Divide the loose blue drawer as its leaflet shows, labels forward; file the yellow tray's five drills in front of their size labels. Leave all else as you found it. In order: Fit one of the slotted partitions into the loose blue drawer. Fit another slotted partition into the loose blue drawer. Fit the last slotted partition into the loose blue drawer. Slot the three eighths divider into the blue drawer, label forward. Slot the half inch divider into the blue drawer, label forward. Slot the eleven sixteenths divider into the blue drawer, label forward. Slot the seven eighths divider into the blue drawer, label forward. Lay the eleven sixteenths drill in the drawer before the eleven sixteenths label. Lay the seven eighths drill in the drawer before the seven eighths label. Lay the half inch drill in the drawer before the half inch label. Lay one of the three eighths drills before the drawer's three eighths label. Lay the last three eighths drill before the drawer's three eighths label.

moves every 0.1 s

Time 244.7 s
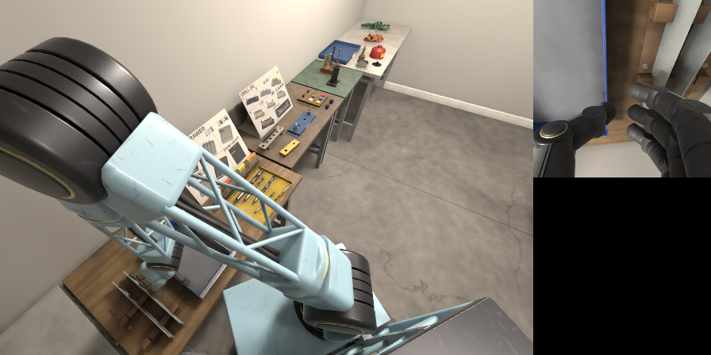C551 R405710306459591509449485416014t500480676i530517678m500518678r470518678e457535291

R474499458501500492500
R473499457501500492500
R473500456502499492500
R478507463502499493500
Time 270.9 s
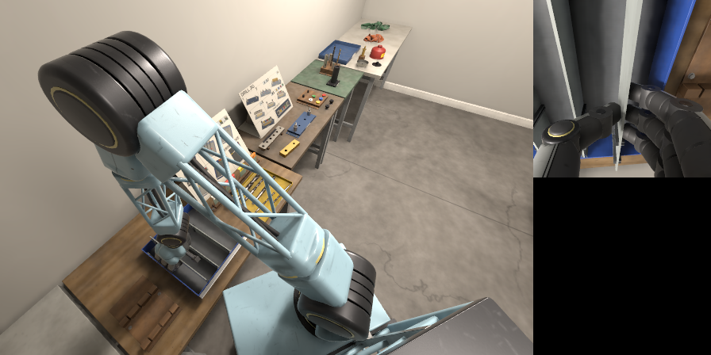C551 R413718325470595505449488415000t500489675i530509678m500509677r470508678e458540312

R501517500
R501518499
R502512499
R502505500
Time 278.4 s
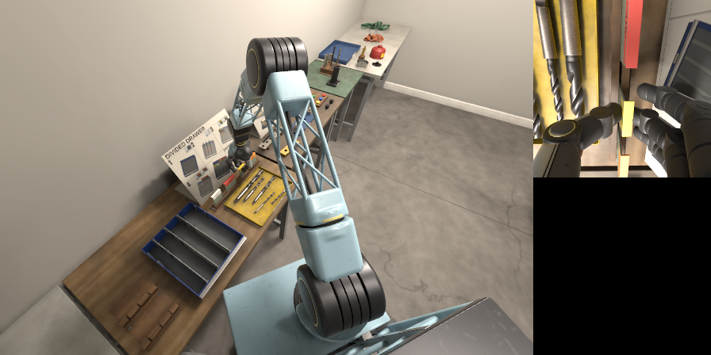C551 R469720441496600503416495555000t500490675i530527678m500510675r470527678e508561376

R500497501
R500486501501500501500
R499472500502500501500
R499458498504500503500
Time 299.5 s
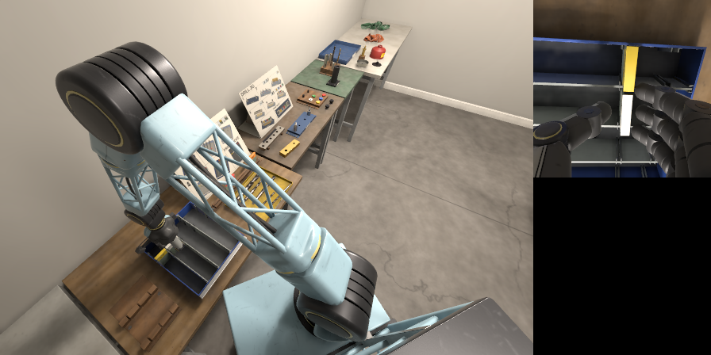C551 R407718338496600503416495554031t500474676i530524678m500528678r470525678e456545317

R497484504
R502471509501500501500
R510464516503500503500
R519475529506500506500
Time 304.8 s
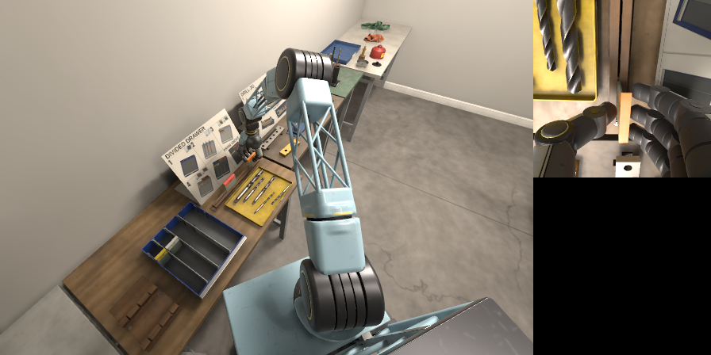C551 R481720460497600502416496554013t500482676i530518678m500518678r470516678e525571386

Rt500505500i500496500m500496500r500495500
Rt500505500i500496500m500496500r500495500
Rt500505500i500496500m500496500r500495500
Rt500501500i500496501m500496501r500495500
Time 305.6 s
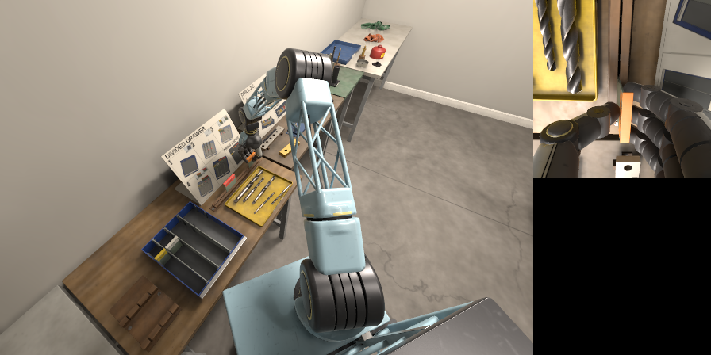C551 R481720460497600502416496554001t500485676i530509678m500510678r470509678e525571386

R500481500501501500500t500525488i500490495m500490495r500487495
R500465499503501501500t500527486i500487494m500487494r500485493
R499453497506500504500r500485493
R494452490509500505500
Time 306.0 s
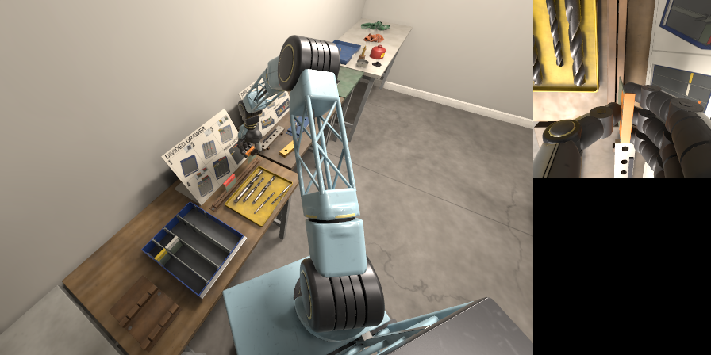C551 R481706460494600507417491555000t500489675i530509678m500509677r470508678e527561379

R483463477510500506500
R472478464510499506500
R467491458509499505500
R468498458508500505500
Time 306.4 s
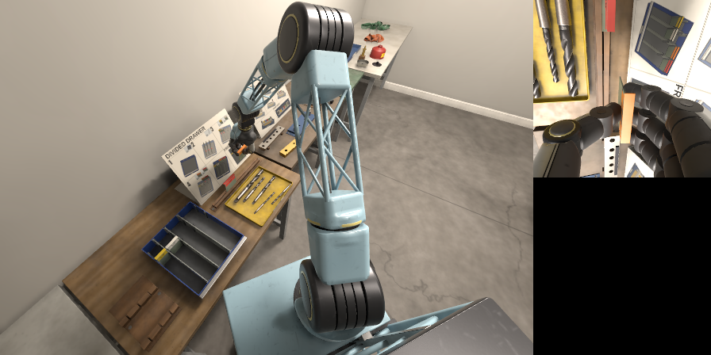C551 R470695447486596522418476552000t500489675i530509678m500509677r470508678e523544366

R470501461507500504500
R473501465506500504500
R476500469505500503500
R480500473505500503500
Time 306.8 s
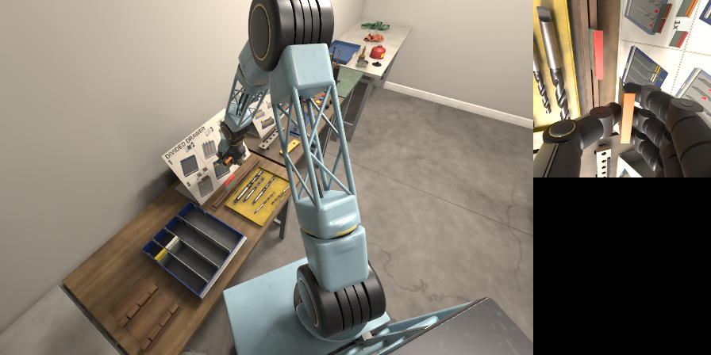C551 R458695431480593532420466549000t500489675i530509678m500509677r470508678e510537355

R480501475505500503500
R479501473504500502500
R473500466501499502500
R468499459499499503500
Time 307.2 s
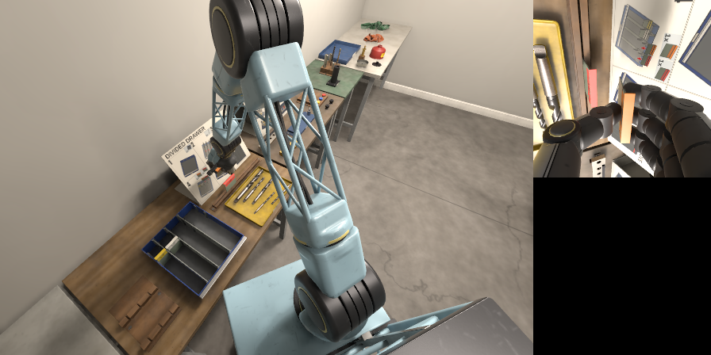C551 R448696419476590536421460547000t500489675i530509678m500509677r470508678e497534345

R467500457498499503500
R465501456497500502500
R464500457494499500500
R465499457492499498500
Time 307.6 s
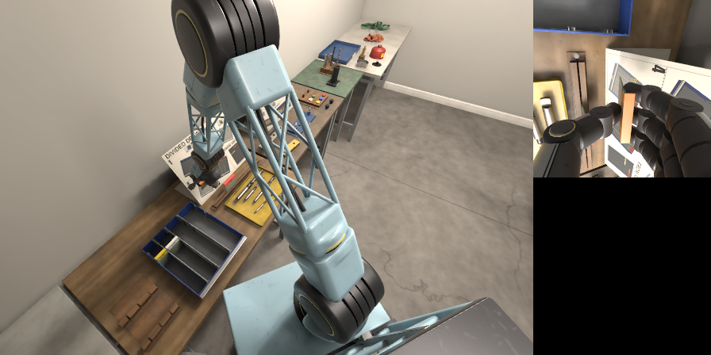C551 R435696402473590533422459548000t500489675i530509678m500509677r470508678e488532336

R466499459490499497500
R464499458489499496500
R464499458488499495500e494504502
R465500458488499495500e493507505
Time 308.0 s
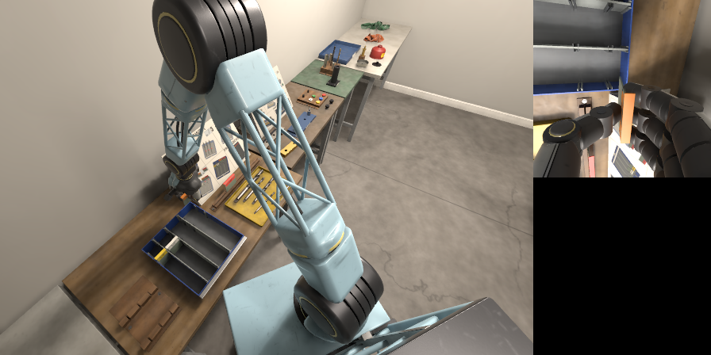C551 R417696380478596517419473552000t500489675i530509678m500509677r470508678e483532333

R465502459488499495500e490511508
R468507463487499495500e487516512
R478518476488500496500e487522521
R489524488490500497500e489524525
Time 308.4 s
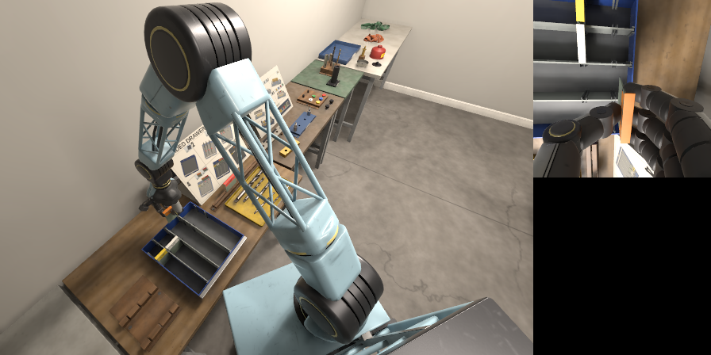C551 R404700365486599500417489555000t500489675i530509678m500509677r470508678e477539338

R496516496e495516517
hold
hold
hold
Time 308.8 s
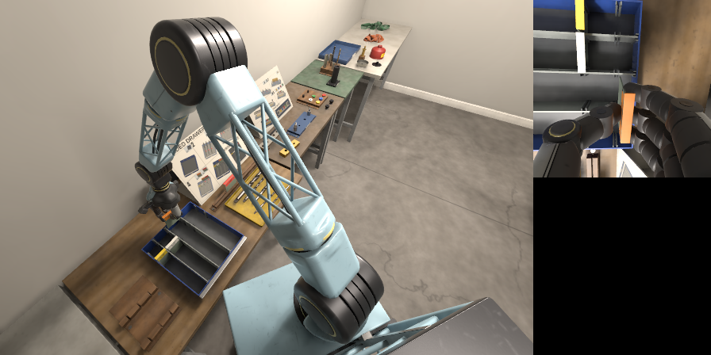C551 R403704363487599495417492555000t500489675i530509678m500509677r470508678e476543341

hold
R502502498500499501500
R504504496500498502500
R503506497500498501500
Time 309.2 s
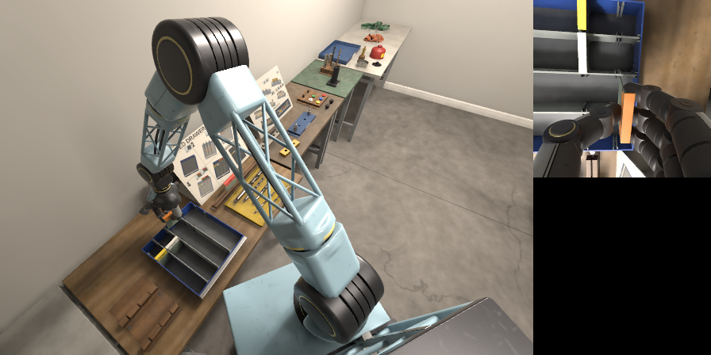C551 R404705362486599495416491554000t500489675i530509678m500509677r470508678e477543342

R502507499
R501506502
R502503503501500500500t500524487i500486493r500484492
R501503500504500498500
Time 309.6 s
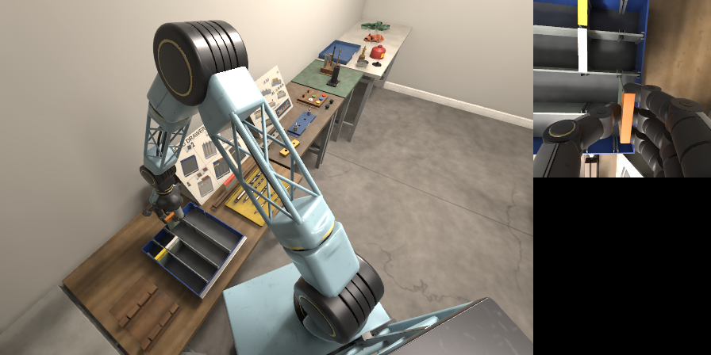C551 R404707363486599495416491553000t500489675i530509677m500509677r470508678e476544343

R499505496506500496500
R497507495507500495500
R497508497506500496500
R498510497504500498500
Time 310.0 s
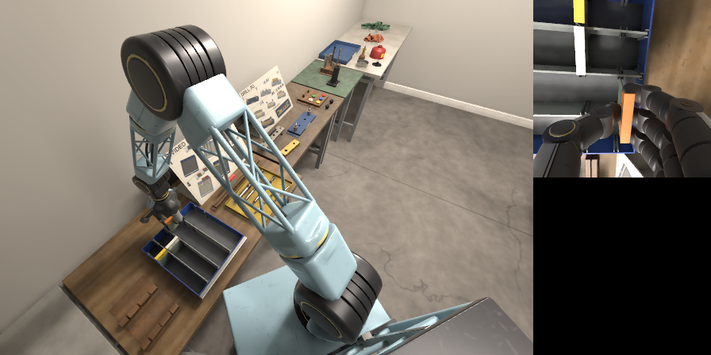C551 R404710361492600503415491553000t500489675i530509677m500508677r470508678e467545334

R499514498
R500516499
R500515500
R500511499
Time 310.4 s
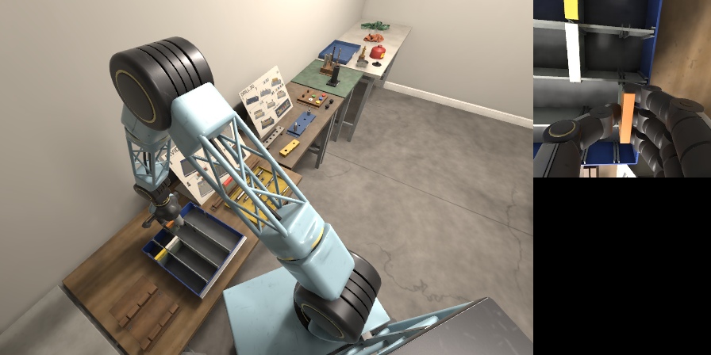C551 R403717361492600505415491552000t500489675i530509677m500508677r470508678e462549333

R500505500
hold
hold
R501501499
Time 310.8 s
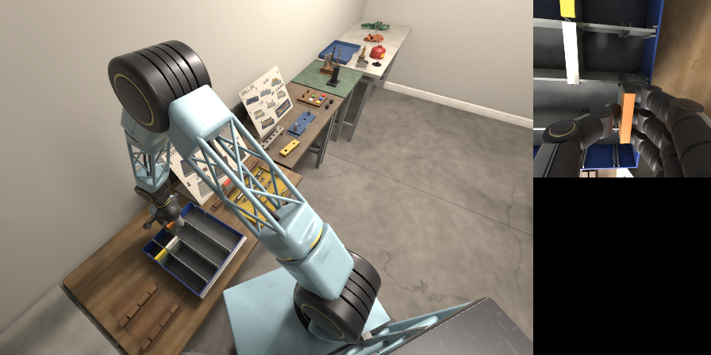C551 R403718361492600505415491552000t500489675i530509677m500508677r470507678e461549333

hold
Rt500518491i500490496m500490496r500488495
Rt500506498i500496499m500497499r500496499
Rt500499500i500501500m500501500r500501500
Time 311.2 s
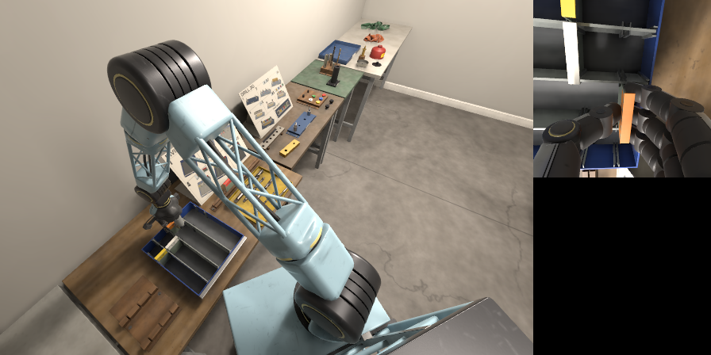C551 R403718361492600505415490552000t500488676i530509678m500509678r470508678e461549333

hold
R500502500m500501500r500501500
Rt500500499i500501500m500501500r500501500
Rt500498499i500504500m500503500r500504500
Rt500493499i500509500m500507500r500511500
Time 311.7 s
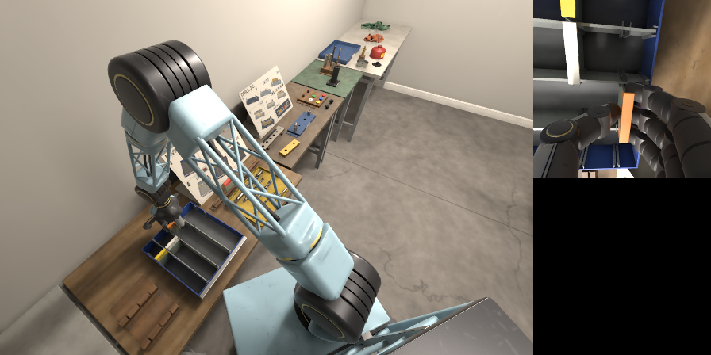C551 R403718361492600505415491552001t500486676i530511677m500511678r470509677e461549333

Rt500488500i500514501m500510500r500516501
Rt500488500i500518501m500511500r500520501
Rt500492501i500516501r500517501
Ri500512500r500512500
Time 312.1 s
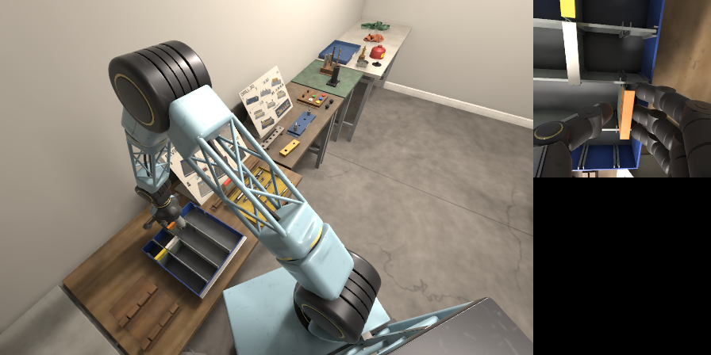C551 R403718361492600505415491552024t500475676i530527678m500522678r470527678e461550334

Rr500506500
Ri500501500r500499500
Ri500494501r500494501
Ri500492501r500492501
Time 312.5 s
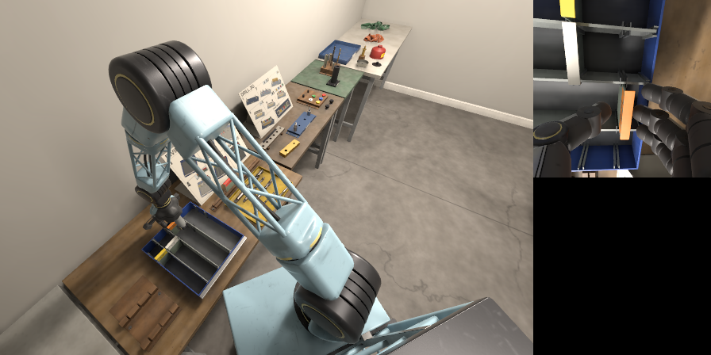C551 R403719361492600505415491552026t500474676i530533678m500523678r470532678e461550334

Ri500492500r500492500
Ri500494500r500493500
Ri500495500r500495500
R500497500i500497500r500496500
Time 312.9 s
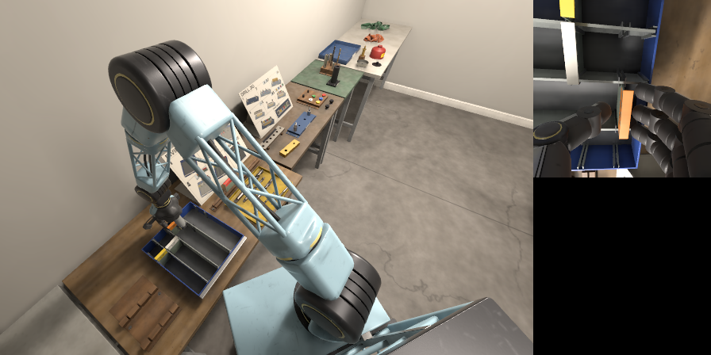C551 R403718361492600505415490552027t500474676i530524678m500523678r470523678e461549333

R498490501
R499478505500500501500i500501500r500501500
R504465509502500502500
R515468517505501505500r500503500
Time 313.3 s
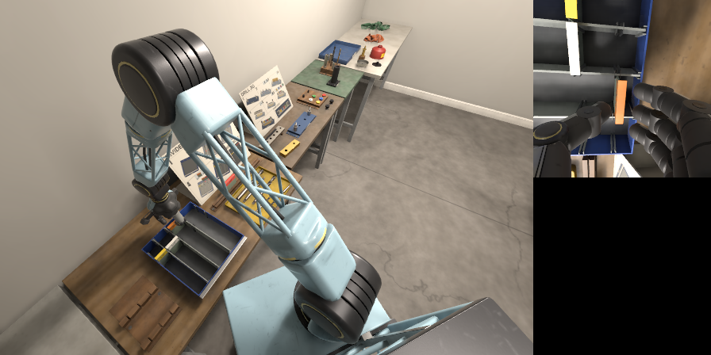C551 R404709363491599506415489552027t500474676i530523678m500523678r470522678e466544331

R526483528509501509500
R534497536511501512500
R537500539512501513500
R537500539511501510500
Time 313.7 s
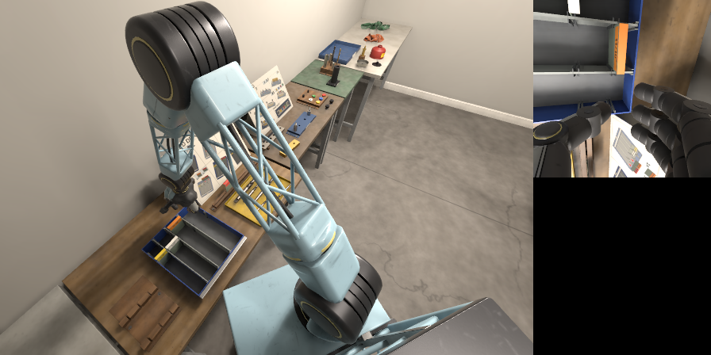C551 R416705377475594521420467550027t500474676i530524678m500524678r470524678e475537331

R535500540508501505500
R533500540503501500500
R531500537500500497500
R529499534498501495500
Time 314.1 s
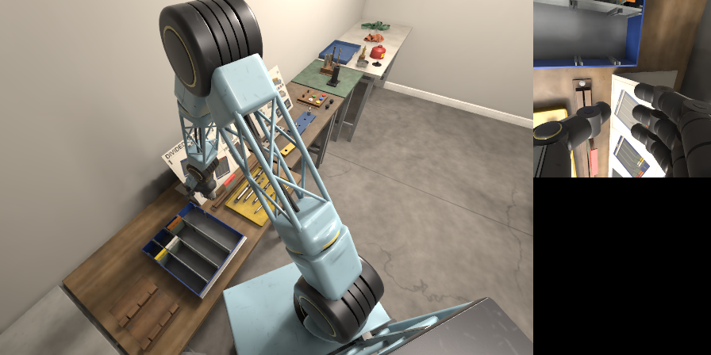C551 R431705395473592527421462548027t500474676i530524678m500523678r470524678e484537340

R524499528496501494500
R519499525494500494500
R519499524493500494500e528507526
R522500527492500494500e525510526
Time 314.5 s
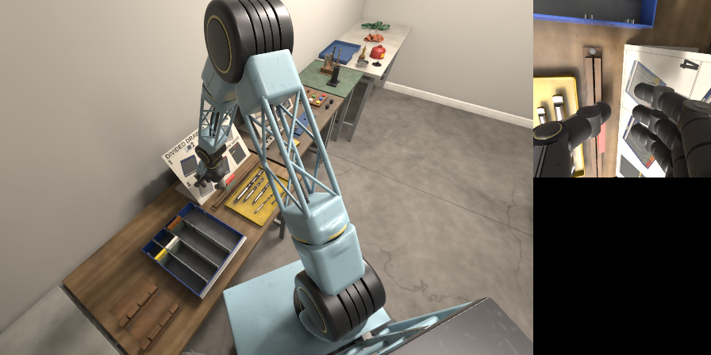C551 R440705406482596520418474551027t500474676i530524678m500523678r470524678e496539351

R526501533490500492500
R529503537489500491500
R526508533490500491500
R518509522493500494500
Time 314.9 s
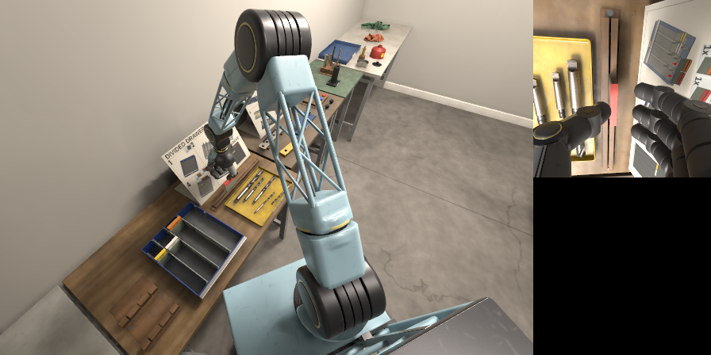C551 R452706420494600505416492554027t500474676i530524678m500523678r470524678e505547364

R508505510497500497500
hold
hold
hold
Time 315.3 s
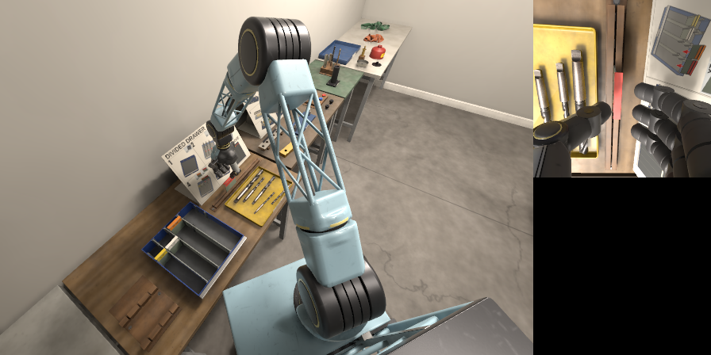C551 R454708423497600502416496554027t500474676i530524678m500524678r470524678e506550367

R500509497
R500517495
R500520496
R500519498501500501500
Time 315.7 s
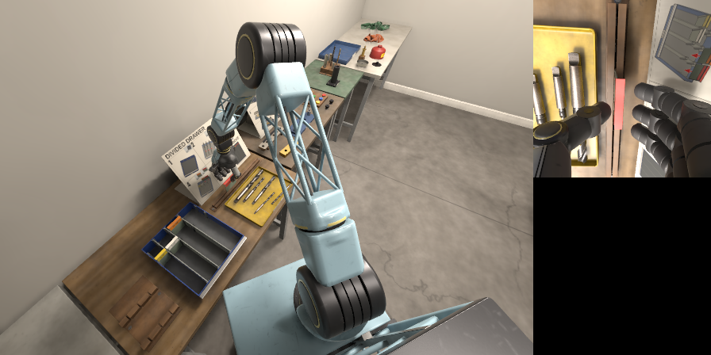C551 R455714421497600502416496554027t500474676i530524678m500524678r470524678e504553368

R502518497
R504515497
R503508498
hold
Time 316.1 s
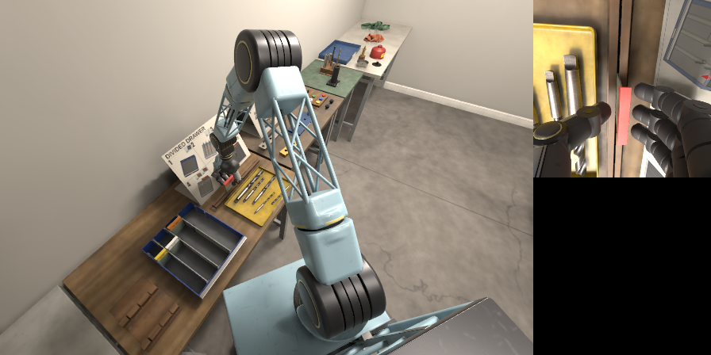C551 R455720420496600503416495554027t500474676i530524678m500524678r470524678e503556370

hold
R500500500
Rt500502500i500498500m500499501r500498500
Rt500506500i500494500m500496501r500495500
Rr500495500
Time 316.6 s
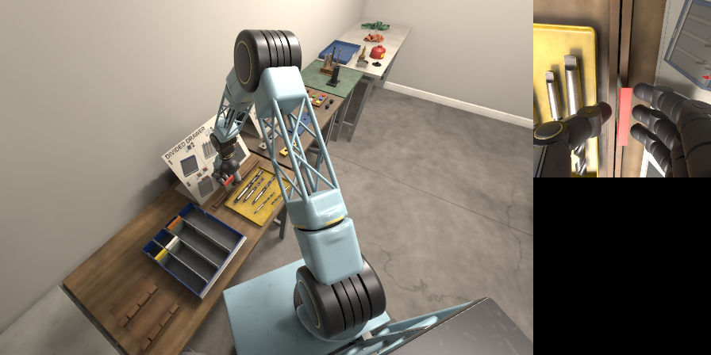C551 R455720420496600503416495554024t500475676i530522678m500523678r470522678e502556370

Rt500506500i500494500m500494500r500494500
Rt500506500i500494500m500494500r500494500
Rt500506500i500494500m500494500r500494500
Rt500506500i500494500m500494500r500494500
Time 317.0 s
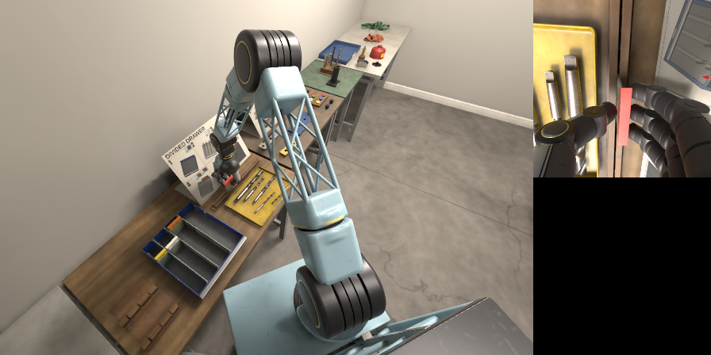C551 R455720420496600503416495554011t500482676i530515679m500516679r470516678e502556370

Rt500506500i500494500m500493500r500494500
Rt500506500i500494500m500493500r500494500
Rt500501500m500494500r500494500
Rt500506497i500497498m500497498r500497498
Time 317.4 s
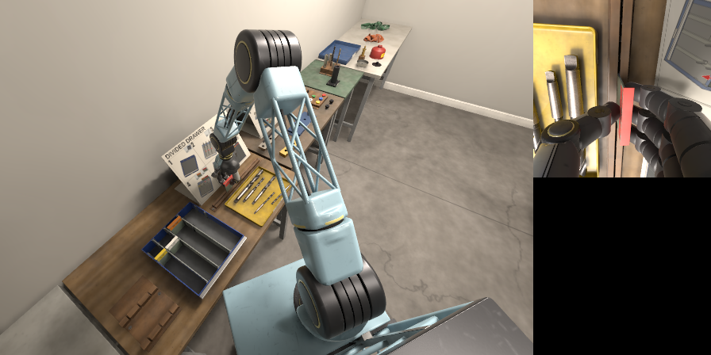C551 R455720420496600503416495554000t500486677i530509679m500509679r470509679e502556370

Rt500516492i500493496m500493496r500494496
R500498500t500525486i500488494m500489494r500490494
R500487500t500526486i500488494m500489494r500489495
R500474500501500501500i500486494m500488494r500488495
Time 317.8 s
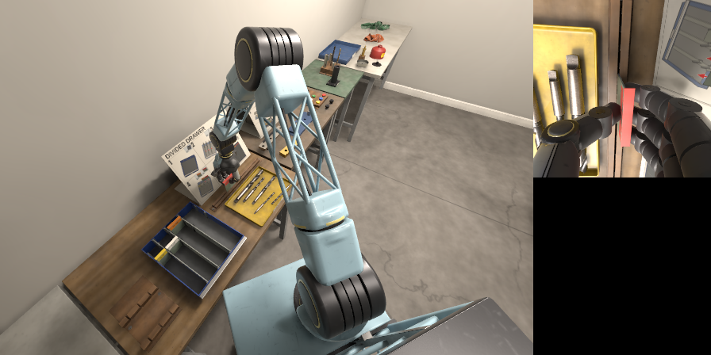C551 R456716420496600503416495554000t500489675i530508677m500508677r470508677e503554369

R500460499505500504500
R498453496508500506500
R488457486509500507500i500487494
R478468476510500508500
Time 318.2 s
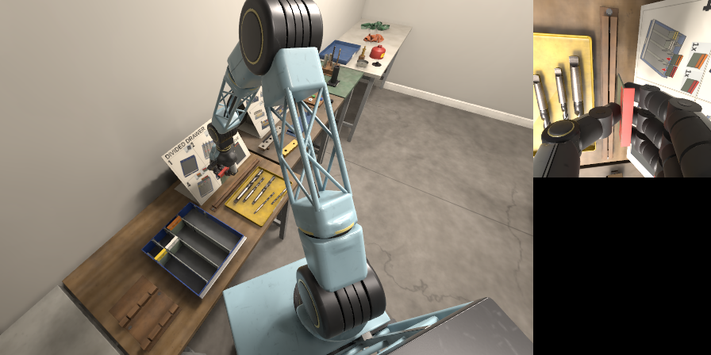C551 R452698417486598515417480553000t500489675i530507677m500508677r470508677e508540357

R472484471510500507500
R471495469508500505500e475487472
R468500468505500504500e473493476
R465501466502500504500
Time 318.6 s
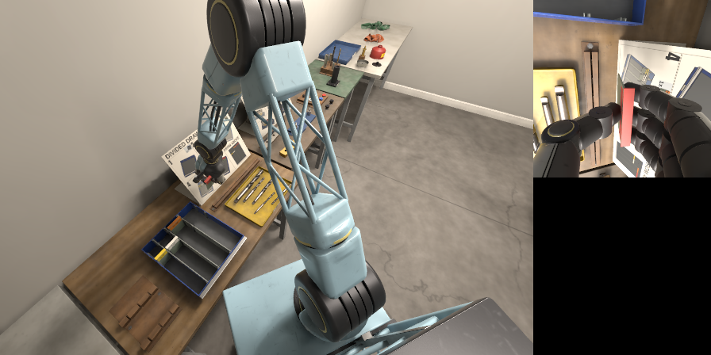C551 R438696403478594525420468550000t500489675i530507677m500508677r470508677e498533344

R463500463498499502500
R462500463493499499500
R463500466488500496500
R463501467485500494500
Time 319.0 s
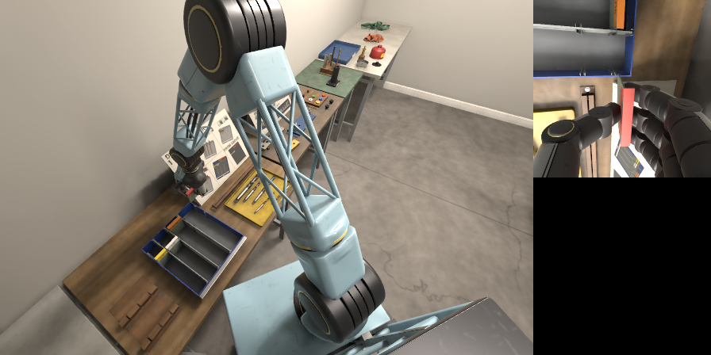C551 R422696387481597513418477553000t500489675i530507677m500508677r470508677e491534341

R469505472484499494500
R479512481486499495500
R489513491490499497500
R496507497
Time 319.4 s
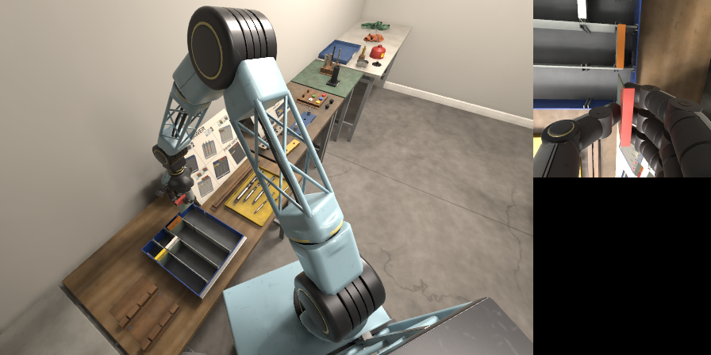C551 R414701379488599497417492555000t500489675i530507677m500508677r470508677e488542350

hold
hold
hold
hold
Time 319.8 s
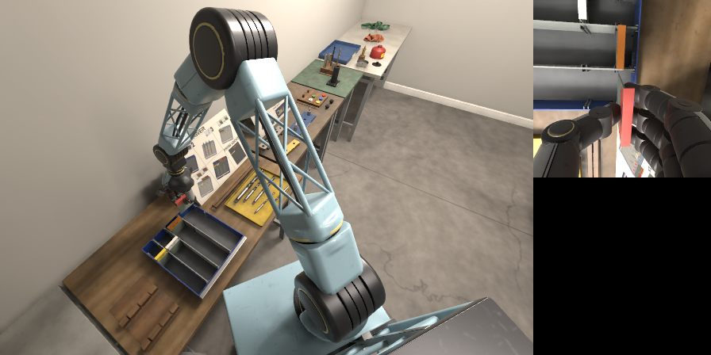C551 R414701379488599496417492555000t500489675i530507677m500508677r470508677e489542351

R500500501
hold
hold
hold
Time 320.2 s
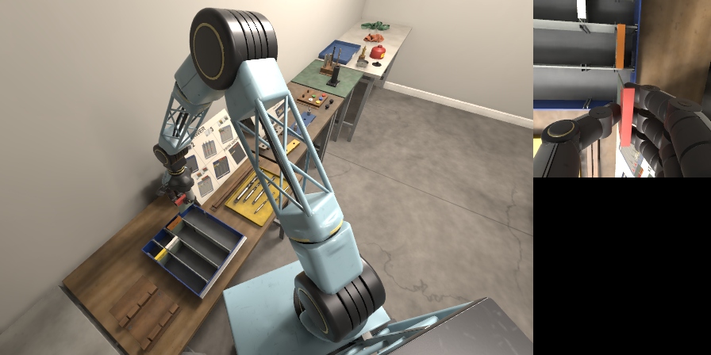C551 R414701380488599496417492555000t500489675i530507677m500508677r470508677e488543351

R502503498500501501500
R504507496501502503500
R503511496
R500513498
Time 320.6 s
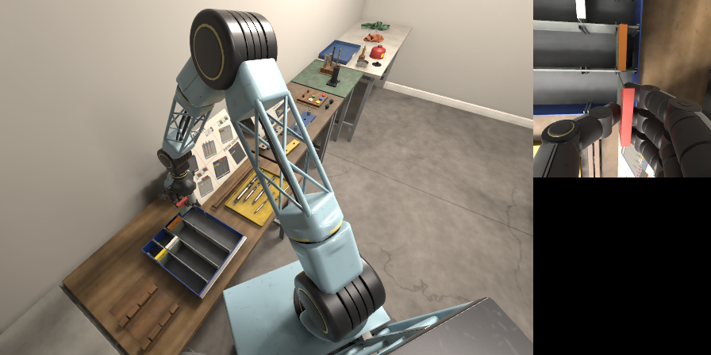C551 R415704379485599497418489556000t500489675i530507677m500508677r470508677e488543352

R499513499
R501510500
R502505502
R502502503501500500500
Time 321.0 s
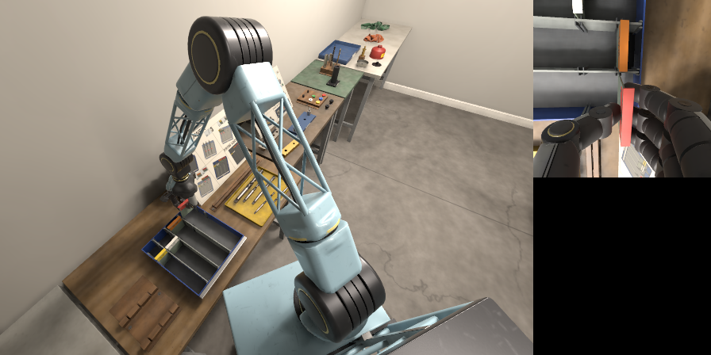C551 R415708379485599498418489556000t500489675i530507677m500508677r470508677e486546353

R501503500503500498500
R499505497505500496500
R498507497506500496500
R498508497506500496500
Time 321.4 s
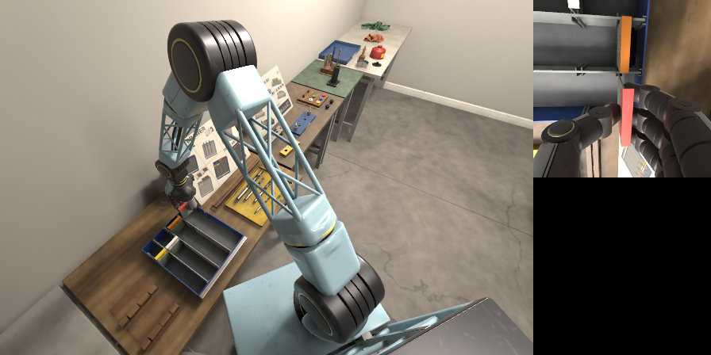C551 R414711378489599504417489555000t500489675i530507677m500508677r470509677e480546348

R499511497
R499515498
R500518499
R501518500
